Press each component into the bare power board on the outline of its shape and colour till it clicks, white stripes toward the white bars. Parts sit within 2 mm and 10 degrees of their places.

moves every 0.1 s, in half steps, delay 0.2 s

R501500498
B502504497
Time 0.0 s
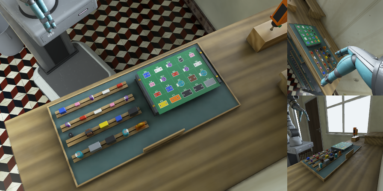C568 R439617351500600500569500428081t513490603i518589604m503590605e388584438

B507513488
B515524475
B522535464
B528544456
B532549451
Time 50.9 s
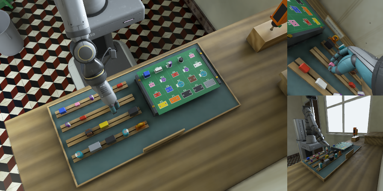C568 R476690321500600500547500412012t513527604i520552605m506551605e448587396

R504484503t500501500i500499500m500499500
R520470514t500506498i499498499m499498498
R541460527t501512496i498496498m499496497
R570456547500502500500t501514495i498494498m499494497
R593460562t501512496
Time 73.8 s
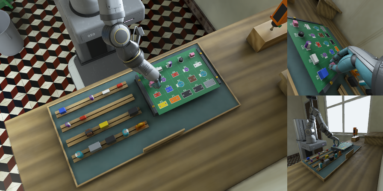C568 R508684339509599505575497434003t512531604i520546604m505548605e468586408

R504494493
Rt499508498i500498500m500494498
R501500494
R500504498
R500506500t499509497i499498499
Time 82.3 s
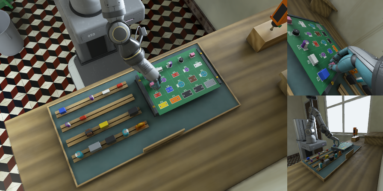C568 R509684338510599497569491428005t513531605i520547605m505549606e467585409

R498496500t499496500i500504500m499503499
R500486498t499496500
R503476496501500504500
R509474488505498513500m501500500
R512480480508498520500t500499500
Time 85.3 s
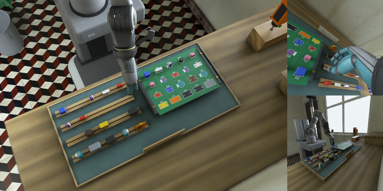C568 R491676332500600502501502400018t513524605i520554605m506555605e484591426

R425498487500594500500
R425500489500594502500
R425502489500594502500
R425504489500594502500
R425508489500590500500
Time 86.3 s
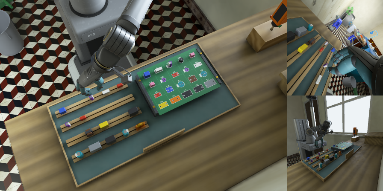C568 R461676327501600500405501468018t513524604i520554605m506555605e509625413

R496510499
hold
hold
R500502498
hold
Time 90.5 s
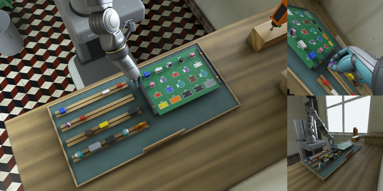C568 R494677336499600501562502421004t513532604i520549605m505548605e459582414

R560500515500400498500
R560502516500400498500
R560504516500400498500
R558508516500414498500e556542454
R556510516502434498500
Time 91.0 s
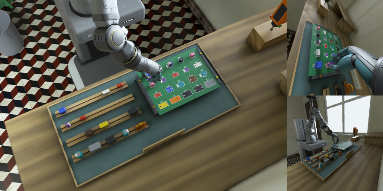C568 R507676339499600500599501483004t512532604i520548605m505549605e469587405

R544514513502460500500
R527516508500480500500
R512514502
R504510501
R502506500
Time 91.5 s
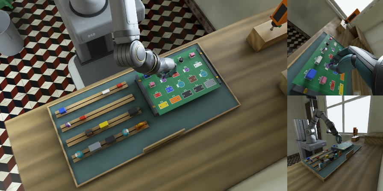C568 R517679342500600500596500527004t512532604i520548605m505549605e478594399

R500504500
hold
R498500498t501510497m500493497
hold
hold
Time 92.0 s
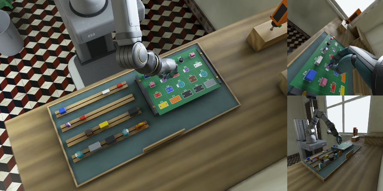C568 R518680343500600500596500528004t512532604i520548605m505549605e479594398

R498500498501492494500
R499502496502484490500
R499506496
R498510498
R500510500
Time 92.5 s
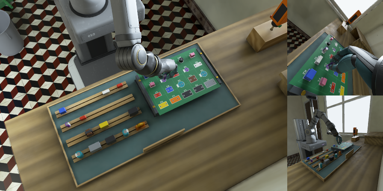C568 R518680342502600501595498531004t513531604i520548605m505548605e479595397

R500510500
R500510498
R498508498
hold
hold
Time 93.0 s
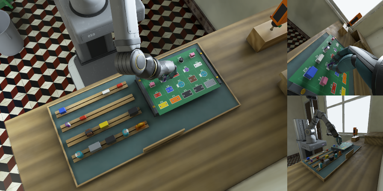C568 R518683342504600501594496535004t513531604i520548605m505548605e479596395

R500508500t501514495i499494498m500493497
R498516500t502519492i498491496m499490495
R498524500t502520491
R498530502502498500500t502521491i498490496
R500530500t502520492m500489495
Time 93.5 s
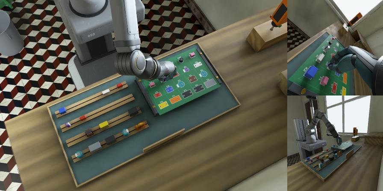C568 R518683342504600501594496534004t513531604i520547604m505548605e479597395

Rt502520491i498491497m501491496
hold
hold
hold
R499512504t501515494i498493497m500493497
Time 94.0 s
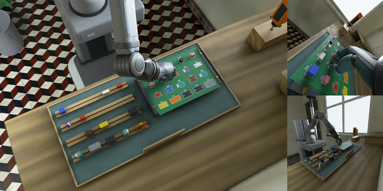C568 R518684342505600501593495535002t514533603i520548605m505546604e480597394

R499502504t500505498i499497499m500498499
R501500504t500499500i500501500m500501500
R501500504t500499500i500501500
Rt500499500i500502500m500502500
R500498502500502500500t500499500i500502500m500503500
R498476502500510500500t500499500i500502500
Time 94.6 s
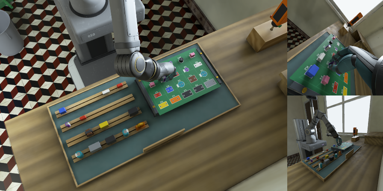C568 R518684342504600501594495535005t514531604i521550605m505547604e479597394

R492452500500522500500i500501500m500502500
R480430498500546502500i500499500
R466422497500568502500t500497500i500501500m500503500
R448430495502584502500t500496500i500502500
R430444494502592502500t499496501i500503501m500503501
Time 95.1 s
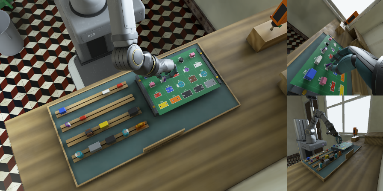C568 R517678342504600501597496524009t514529604i521552605m505550604e476593398

R416468491502594502500m500502501
R408488489502594502500
R406508489502594502500t500499500
R406522489501594504500i499500500
R412534490501592504500m501501500
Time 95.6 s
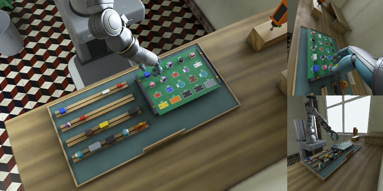C568 R503668341502600499592498461017t513525605i521554606m505554605e457582413

R420540490502586502500
R437540489500564500500m500501500
R453536490500538500500
R471532494500518500500
R484526497
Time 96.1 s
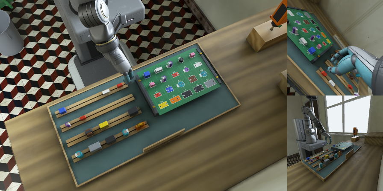C568 R485674339500600500551500414018t513524605i520555606m506555605e447581419

R492518498
R496512497
hold
R500502498
hold
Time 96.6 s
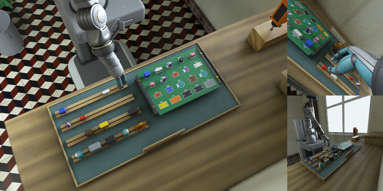C568 R481679338500600500544500410018t513524605i520555606m505555605e449581417

hold
hold
R500512500
R500526498500498500500
R500540498
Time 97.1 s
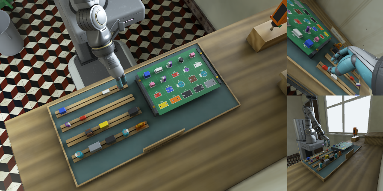C568 R481679338500600500544500410018t513524605i520555606m505555605e450581417

R500546498500498500500e553510472
R498542498
R498532498t500503500i500496500m500498500
R498518498t500505500i500494500m500495500
R500510498t500505500i500494500
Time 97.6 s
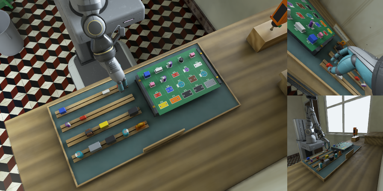C568 R481687338500600501546501411018t513524605i520555606m505555605e458582412

Rt500505500i500493500m500495500
Rt500505500i500493500m500495500
Rt500499500i500499499m500495500
Rt500504498i499495498m500499499
R498494500t501510497i499494497m500498498
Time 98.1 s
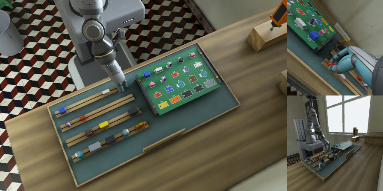C568 R481689338500600500546500411008t513528605i520548607m505549606e461583411

R500486500t501516495i498492497m500496497
R510472502t502516495i498491497m500494497
R520460504
R534454505
R546456505
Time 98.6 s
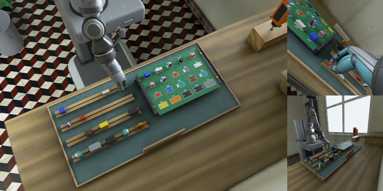C568 R482687338500600500546500411006t512530605i520547606m506549605e459582412

R560462508
R569466510
R587470516e527500520
R606472520e559504529
R624476524498502500500e584512536
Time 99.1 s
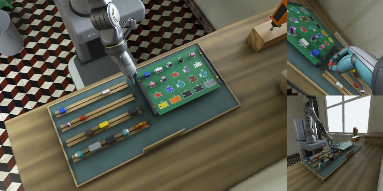C568 R492679340500600500546500411006t512529605i520547606m506549605e453581416

R636482526498502500500e594518538
R625498526
R610512523
R584522517
R559526512
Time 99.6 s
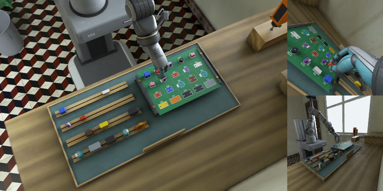C568 R516675345500600500545500411006t512529605i520547606m506549605e469584422

R533526507
R516522503
R504516501
R500510498t504515495
hold
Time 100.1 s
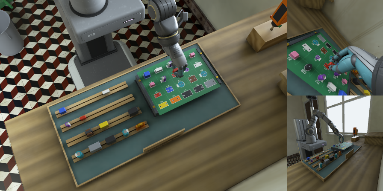C568 R528680348500600500545500411006t512529605i520547606m506549605e479588424

R498502498
hold
hold
R501502496500508500500
R503502495500516500500
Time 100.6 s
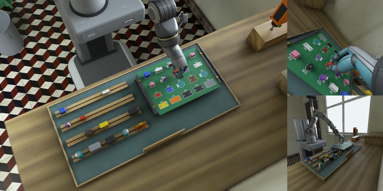C568 R528681348500600500545500411006t513529605i521547606m506549605e480588423

R503504495
R502504498
R500506498
R500508498
R498510498
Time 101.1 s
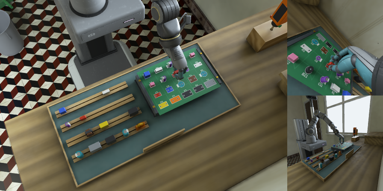C568 R529682347500600500538500408006t513529605i521547606m506549605e483590425

R498508498
R498508500
hold
hold
R500506500t503518493i497489496m499493497
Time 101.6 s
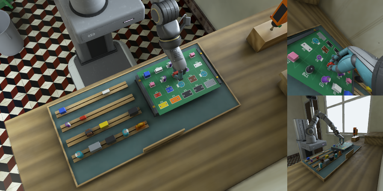C568 R529684347500600500538500408006t513529605i520547606m506548605e484591425

R500510500t504526488i496485494m499489495
R500518500t505529486i496484493m499488494
R498522500t505529485i497483492
R498522500
Rt504529486
hold
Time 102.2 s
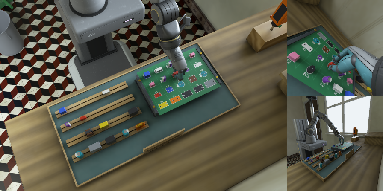C568 R529684347501600499538499408004t512530604i516547606m506547604e484591424

hold
R500510500t501515495i499492497m499494498
R500502500t500501500i499500500m500500501
R500500500t500499500i500501500m500501500
Rt500499500i499502500m500502500
Rt500499499m500502499
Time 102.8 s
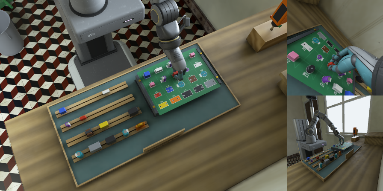C568 R529684347500600500538500408007t513528605i519547606m507548605e484591424

R496496499500502500500t500498500i500502500m500503500
R489476494500506500500t501496500i500504500m500504500
R474454486500514500500t500497500m500502500
R444440472500534500500t500499500i500504499
R415438458500552500500t500499500i501503500m499502501
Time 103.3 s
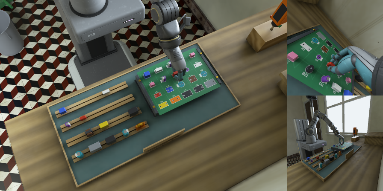C568 R528683347500600500537500407014t513525605i519551606m507552604e484591425

R395450446500564500500i501502500
R384462439500570500500i501501500
R376474438500572500500
R374482437500572500500
R372490437500572502500
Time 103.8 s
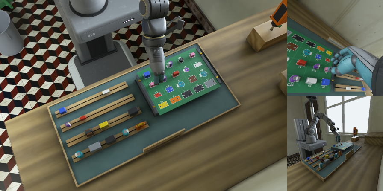C568 R510672337500600500498500400018t513524604i520554606m506554605e485592431

R373494435500572502500
R374500437500570502500
R374504437500570500500
R374508437500570500500
R372510437500572502500e529556400
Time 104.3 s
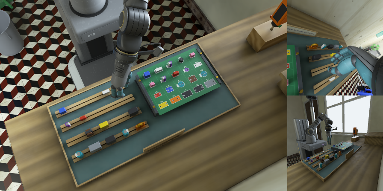C568 R483670324500600500449500414018t513524604i520554606m506554605e494599424

R374512437500572502500e519562390
R376516438500570502500e503562384
R383518441500564500500e489560385
R394520448500558500500e477554395
R415520458500542500500
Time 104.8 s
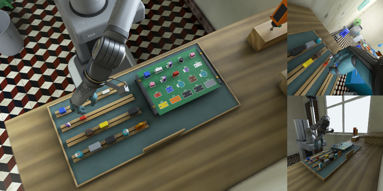C568 R457673311500600500413500451018t513524604i520554606m506554605e499610403

R435520470500526500500
R459520481
R478518489
R491514494
R496510497
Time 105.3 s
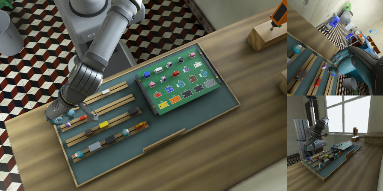C568 R442677304500600501404500473018t513524604i520554606m506554605e494618386

hold
hold
hold
R500512502500506500500
R498524502500510500500
R498538500500512500500
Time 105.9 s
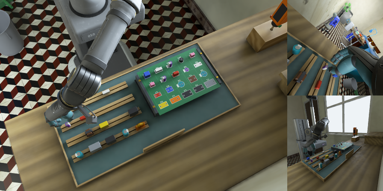C568 R442679303500600501404500473018t513524604i520554606m506554605e494619385

R498544500
R500540500
R500532500500502500500t500503500i500496500m500497500
R500520500t500505500i500494500m500495500
R500512500i500494500m500495500
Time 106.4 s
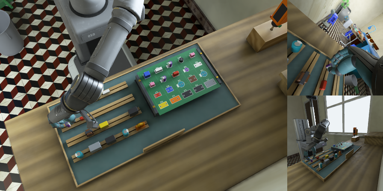C568 R442686304500600500402500479018t513524604i520554606m506554605e494623383

Rt500505500i500494500m500495500
R498502500t500504500i500494500m500495500
Rt499500500m500497500
Rt500505498i499497498m499498498
Rt501511496i499496497m499497497
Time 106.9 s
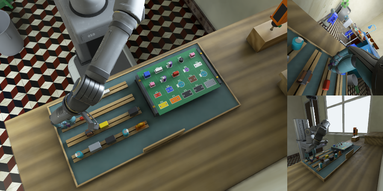C568 R442688304500600500402500479007t513528605i520547606m506548606e494624383

R500500500t502516494i499495497m499495497
R500492500t501514495
R502484500500498500500t501512496i498494498
R517468508500488500500
R537458520500472500500m500494497
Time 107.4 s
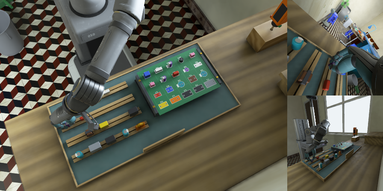C568 R442688304500600501402500479003t513531604i521546605m505548605e494624383

R565454532500446500500
R583458544500424500500
R594468548500408500500
R600476551500402500500e474402607
R602480552500398500500e448402595
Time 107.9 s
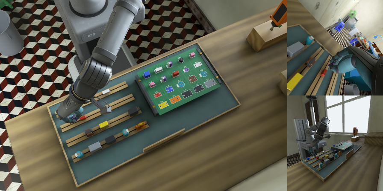C568 R451680308500600500411500455004t513531604i520546605m505548605e497614394

R601484554502398500500
R601486554502398500500
R604488552502398498500
R604492552500398498500
R604494552500398498500
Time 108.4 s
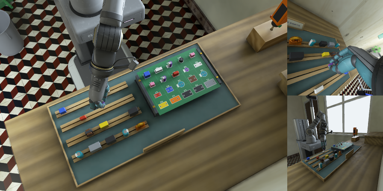C568 R472676319499600500464500407004t513531604i520546605m505548605e486594414

R604492552500398498500
R604488552500400498500
R604486550498400498500
R604488550498398498500
R606492550500398498500
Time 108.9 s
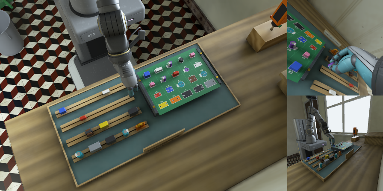C568 R494675330499600501536501407004t513531604i520546605m505548605e462583414

R608496551501396496500
R608502551503396496500
R606504550503398496500
R604510550503400496500e560530455
R598514549502404498500
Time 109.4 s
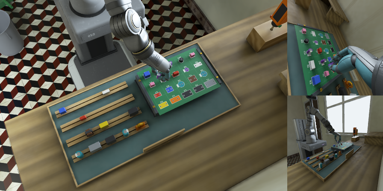C568 R515674341499600499589501455004t513531604i520546605m505548605e462584409

R585518544502424498500t500511496
R566520534502448498500
R543520521
R522520511500488498500
R509516504
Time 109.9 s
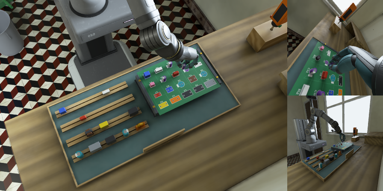C568 R535677351499600500599501515004t513531604i520546605m505548605e473590401

R502512500
hold
hold
hold
hold
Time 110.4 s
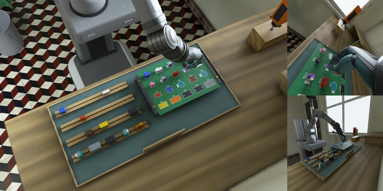C568 R538680352500600500598500520004t513531604i520546605m505548605e476592399

R498504500502494500500
R500508500500488500500
R500510500
R500510500500494500500
R498508500
R498508500
